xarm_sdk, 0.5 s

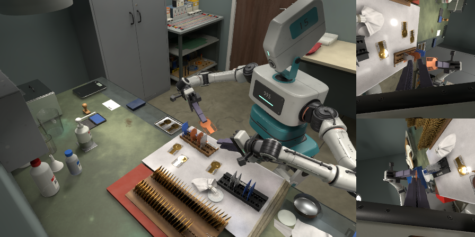R 458 -47 237, 1 97 -26, -32 -24 -92, 1. L 454 107 217, 18 -83 -53, 42 -42 80, 16. Base. Camera 914 750 942, -30 -74 -60, -92 40 -3
right.set_servo_cartesian([458.2, -46.6, 236.6, -105.8, 17.7, -5.6])
right.set_gripper_position(5)
left.set_servo_cartesian([453.7, 107.4, 216.5, 123.3, 15.7, 22.4])
left.set_gripper_position(105)
base.move(0.0, 0.0, 0.0)

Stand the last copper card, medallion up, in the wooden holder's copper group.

right.set_servo_cartesian([449.9, -83.8, 215.2, -137.8, 2.8, 1.7])
right.set_gripper_position(0)
left.set_servo_cartesian([448.0, 132.2, 191.6, 148.0, 3.4, 26.6])
base.move(0.0, 0.1, 0.0)
